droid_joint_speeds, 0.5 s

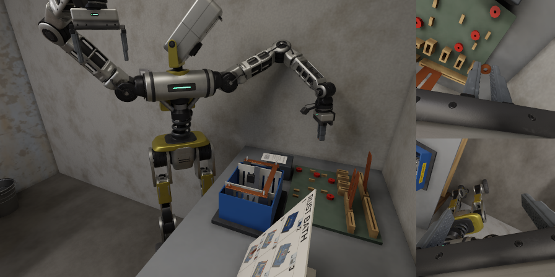R joints -9 138 49 92 -37 111 -141, 314 -255 564, 0 0 -100, 0 -100 0, 110. L joints 3 117 -37 96 -66 55 56, 307 580 198, 4 8 -100, -91 40 0, 16. Torso joints 472. Base. Camera 1062 -162 601, -88 25 -39, 28 96 -2

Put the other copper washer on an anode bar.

[0.00, 0.00, 0.00, 0.00, 0.00, 0.00, 0.00, 0.00, -0.11, -0.14, 0.38, -0.01, -0.14, 0.18, -0.56, 1.00, 0.000, 0.000, 0.000, 0.000]
